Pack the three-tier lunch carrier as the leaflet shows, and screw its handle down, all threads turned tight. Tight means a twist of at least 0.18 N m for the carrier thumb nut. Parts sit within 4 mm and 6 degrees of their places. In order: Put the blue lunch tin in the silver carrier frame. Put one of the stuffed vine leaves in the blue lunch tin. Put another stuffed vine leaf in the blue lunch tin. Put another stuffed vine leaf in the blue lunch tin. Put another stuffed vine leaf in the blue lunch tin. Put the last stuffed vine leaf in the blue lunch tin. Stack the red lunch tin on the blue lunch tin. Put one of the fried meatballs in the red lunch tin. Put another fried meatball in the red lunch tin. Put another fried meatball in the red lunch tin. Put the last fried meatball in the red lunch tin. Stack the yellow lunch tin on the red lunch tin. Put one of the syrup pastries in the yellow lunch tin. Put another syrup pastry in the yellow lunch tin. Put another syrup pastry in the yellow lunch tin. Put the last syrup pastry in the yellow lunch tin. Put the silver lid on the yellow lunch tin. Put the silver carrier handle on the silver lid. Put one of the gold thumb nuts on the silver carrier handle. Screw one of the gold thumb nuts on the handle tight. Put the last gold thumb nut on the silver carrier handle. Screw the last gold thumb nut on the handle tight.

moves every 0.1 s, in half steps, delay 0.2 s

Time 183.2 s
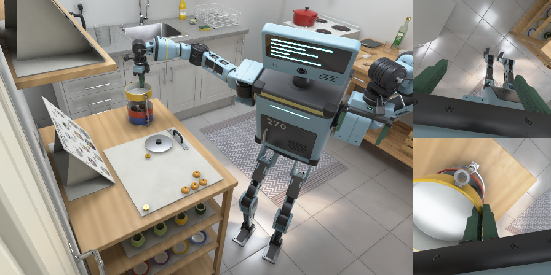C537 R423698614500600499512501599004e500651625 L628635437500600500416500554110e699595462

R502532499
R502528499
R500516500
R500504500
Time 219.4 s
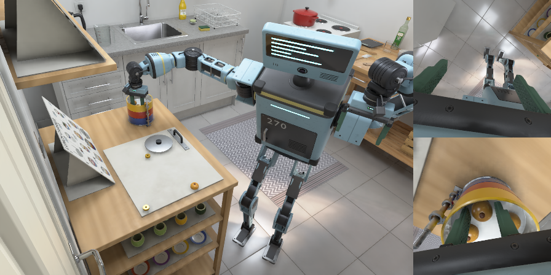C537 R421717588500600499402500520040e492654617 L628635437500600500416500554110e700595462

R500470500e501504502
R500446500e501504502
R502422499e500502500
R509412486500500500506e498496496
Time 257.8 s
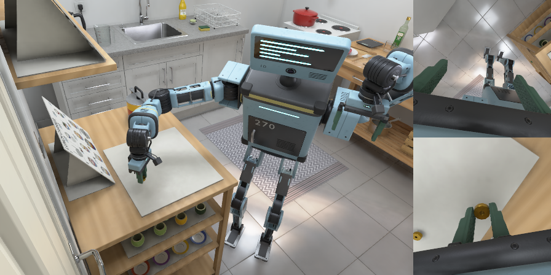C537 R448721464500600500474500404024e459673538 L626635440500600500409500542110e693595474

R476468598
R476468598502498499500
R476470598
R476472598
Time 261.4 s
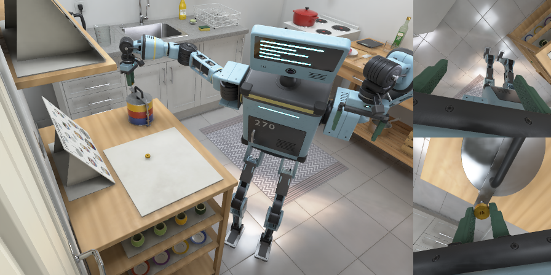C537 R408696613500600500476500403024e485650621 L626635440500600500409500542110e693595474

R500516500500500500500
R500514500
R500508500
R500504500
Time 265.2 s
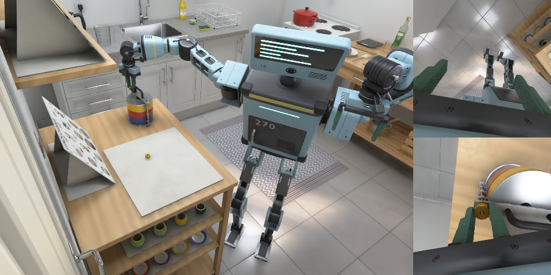C537 R408701613500600499591500459024e485641619 L626635440500600500409500542110e693595475

R500500500500390500500
R500498500500392500500e500512504
R500500500500392500500
R500502500500390500500
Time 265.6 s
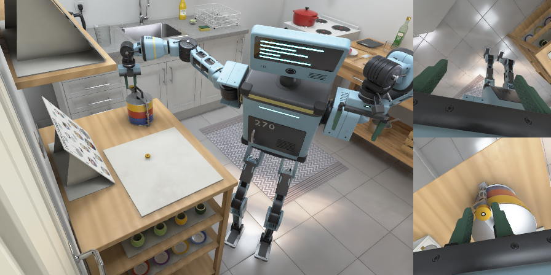C537 R408701613499600500591501541031e486644620 L626634440500600500409500542110e693595474

R500502500500390500500e501510502
R500500500500392500500
R500500500500392500500
R500500500500390500500e501510502
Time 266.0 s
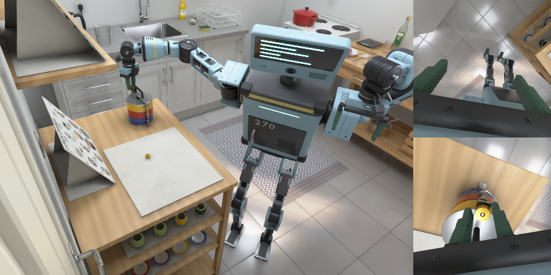C537 R408701613500600499531501595031e485646621 L626635440500600500409500542110e693595474

R500500500500390500500
R500500500500392500500
R500500500500392500500e501510502
R500500500500390500500
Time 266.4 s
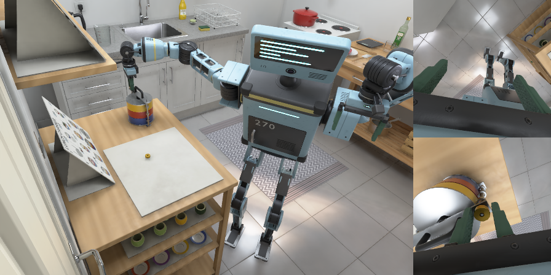C537 R408701613500600499450501587031e485648621 L626635440500600500409500542110e693595474

R500500500500390500500
R500500500500390500500e501508502
R500500500500392500500
R500500500500392500500
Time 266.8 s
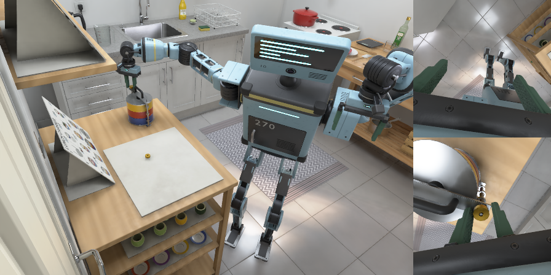C537 R408701613500600500402500521031e485649621 L626635440500600500409500542110e693595474

R500500500500390500500e500506500
R500500500500390500500
R500500500500392500500
R500500500500406500469e498506501
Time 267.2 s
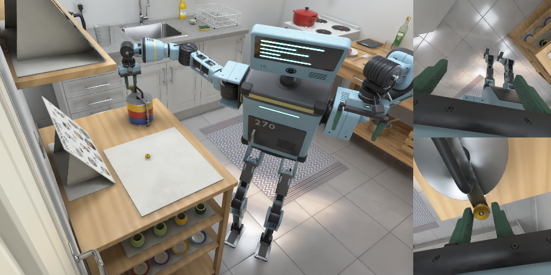C537 R408701613500600500419499442031e485650621 L626635440500600500409500542110e693595474

R500500500500484500500
R500500500500566500500
R500500500500602500500e497498499
R500500500500610500500
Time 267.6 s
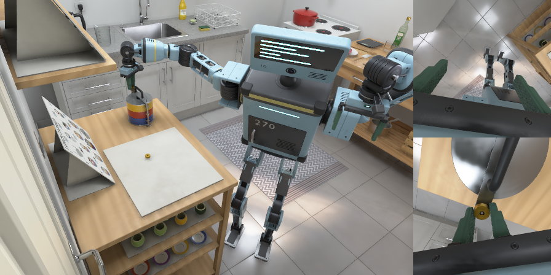C537 R408701614500600499459499409025e485651621 L626634440500600500409500542110e693595475

R499500498500610500500
R499500498500610500500e499496498
R499500498500608500500
R499500498500608500500
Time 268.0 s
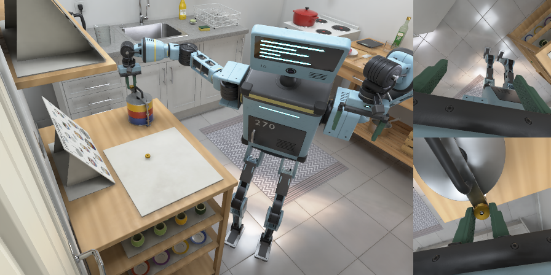C537 R408701614500600500406500466024e485650621 L626635440500600500409500542110e693595474

R497500499500610500500e499496498
R496500497500610500500
R496500497500610500500
R496500497500610500500e499496498
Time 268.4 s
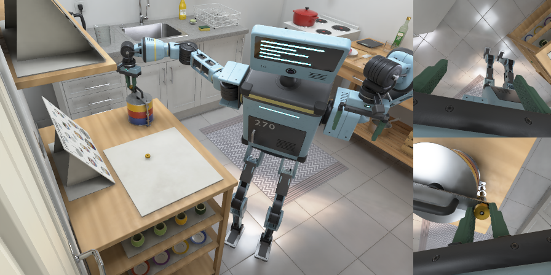C537 R408701614500600500412500547024e485649621 L626634440500600500409500542110e693595475

R496500500498608501500
R496500500499608503500
R496498500501610502500e499494498
R496498500501610502500
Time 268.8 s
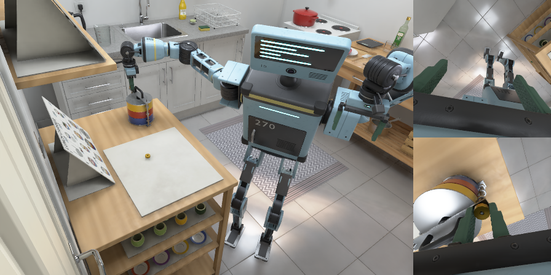C537 R409701613500600499476501597024e485647621 L626635440500600500409500542110e693595475

R496498500501610502500
R496498500501610502500e499492498
R496498502501608502500
R496498502500608500500
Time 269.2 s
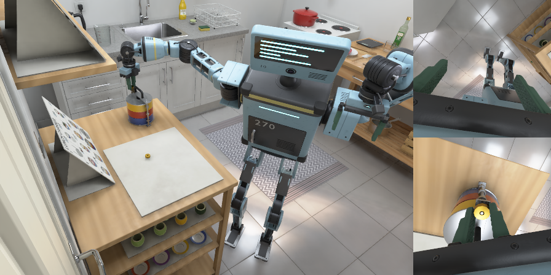C537 R408701613500600499556501583024e486645621 L626635440500600500409500542110e693595474

R496498502500610500500e500490496
R496498502503610501500
R496498502503610501500
R499498503500610500500e498490496
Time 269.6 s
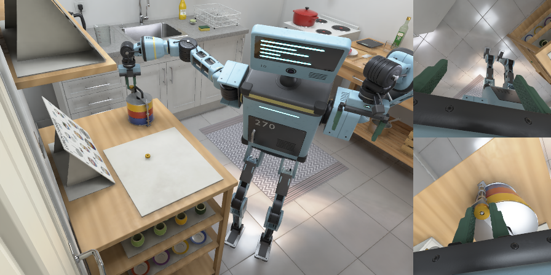C537 R408701613500600499599500515024e486644620 L626635440500600500409500542110e693595474

R499498503500610500500
R498496501500602500500
R498496501500562500500e501496497
R498496501500522500500
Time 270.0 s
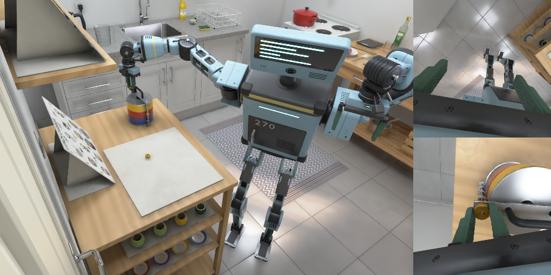C537 R408701613500600500577500436024e485641619 L626635440500600500409500542110e693595475

hold
hold
R500496500500452500510
R500498500500406500507
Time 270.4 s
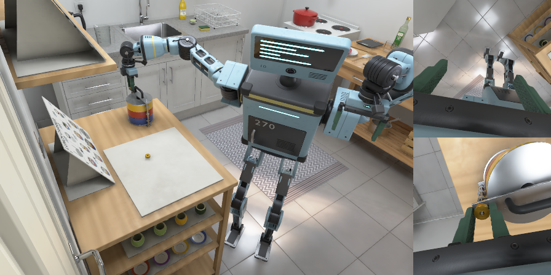C537 R408701613500600499556500417024e485640619 L626635440500600500409500542110e693595474

R501498502500392500500e501514506
R500500500500390500500
R500500500500390500500
R500500500500390500500e500514504
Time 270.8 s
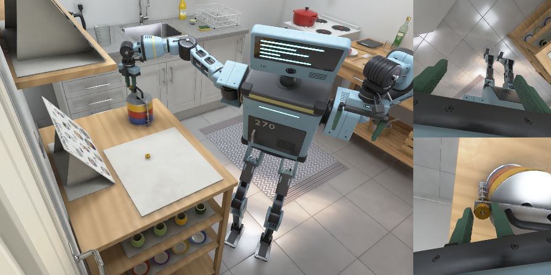C537 R408701613500600500591500459031e485642619 L626635440500600500409500542110e693595475

R500500500498390501500
R500502500498392501500
R501502502500392500500e498510501
R500500500500390500500
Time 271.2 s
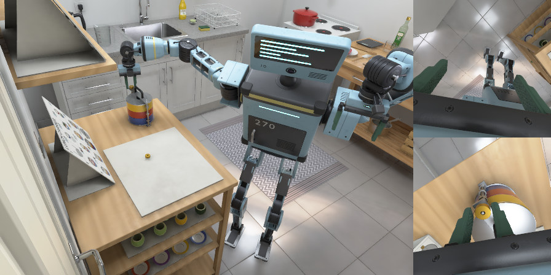C537 R408701613500600499591501541031e485644620 L626635440500600500409500542110e693595474

R499500498500390500500
R500500500500392500500e501510502
R500500500500392500500
R500500500500390500500
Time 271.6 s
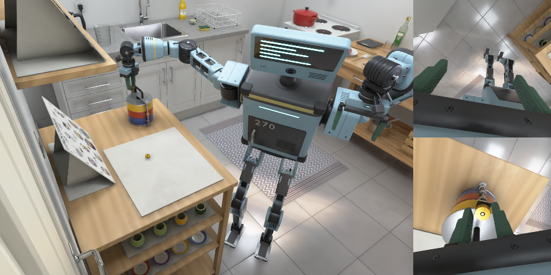C537 R408701613500600499531501595031e485646620 L626635440500600500409500542110e693595474

R500500500500390500500e501510502
R500500500498392501500
R500500500498392501500
R501500502500390500500e498508501
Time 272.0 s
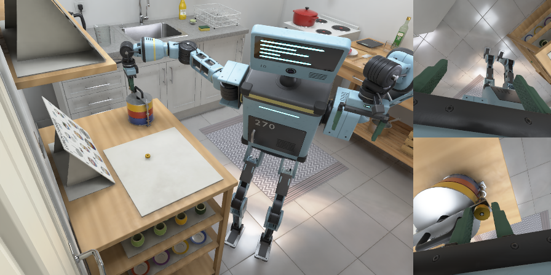C537 R408701613500600500450500587031e485648621 L626635440500600500409500542110e693595474

R500500500500390500500
R499500498500392500500
R500500500500392500500e498506501
R500500500500390500500
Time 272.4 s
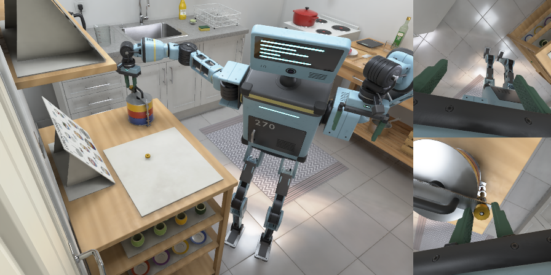C537 R408701613500600499402500521031e485650621 L626635440500600500409500542110e693595474

R500500500500390500500
R500500500499392498500e502506499
R500500500499392498500
R500500500500406500469
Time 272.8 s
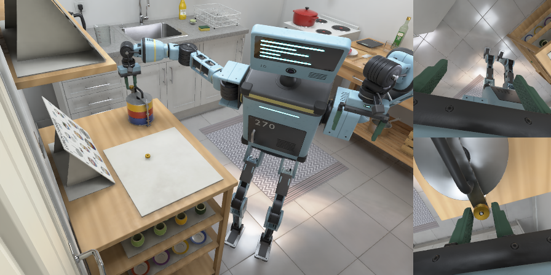C537 R408701613500600500419500442031e485650621 L626635440500600500409500542110e693595474

R500500500500482500500e503502501
R500500500500566500500
R500500500500602500500e500500500
R500500500500610500500
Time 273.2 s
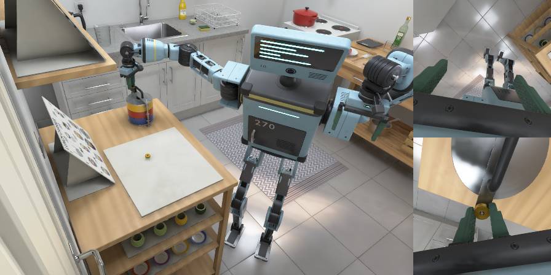C537 R408701613500600500459500409023e485651621 L626635440500600500409500542110e693595474

R500500500500610500500
R500500500502610499500e499498498
R499500498502608499500
R499500498500608500500
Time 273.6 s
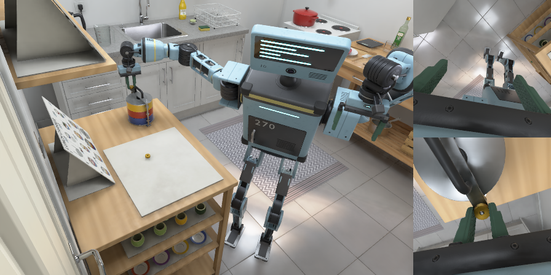C537 R408701614500600499406500466023e485650621 L626635440500600500409500542110e693595474

R499500498500610500500e497498499
R499500498500610500500
R497500499500610500500
R497500499500608500500
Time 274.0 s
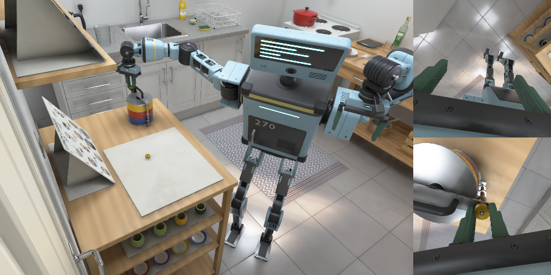C537 R408701614500600499412501547023e485649621 L626635440500600500409500542110e693595474

R497500499500608500500e499496498
R497498499502610499500
R497498499502610499500
R497498499500610500500e500494500
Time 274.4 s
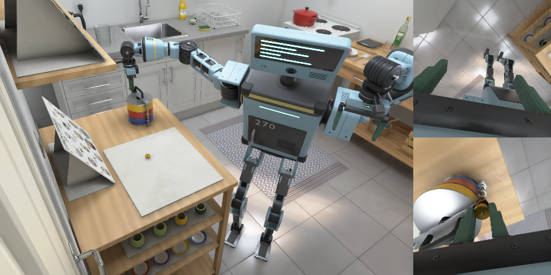C537 R408701613500600499475501597023e485648621 L626635440500600500409500542110e693595474

R497498499501610502500
R496498500501608502500
R496498502503608501500e501492497
R496498502503610501500
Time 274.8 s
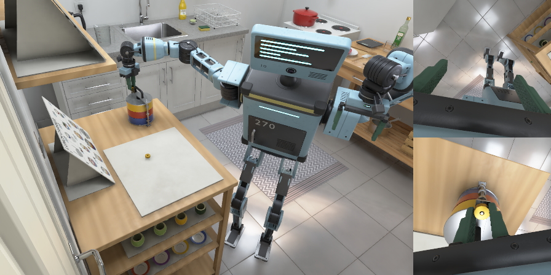C537 R408701613500600499556501583023e485646621 L626634440500600500409500542110e693595475

R498498501500610500500
R498498501500610500500e498490496
R498498501500610500500
R498498501502610499500
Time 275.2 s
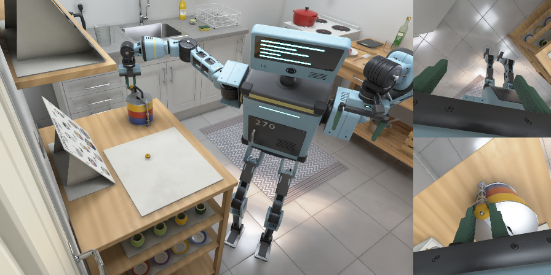C537 R408701613500600499599500515023e486644620 L626635440500600500409500542110e693595474

R498498501502610499500e497490495
R498496501500602500500
R498496501500562500500
hold
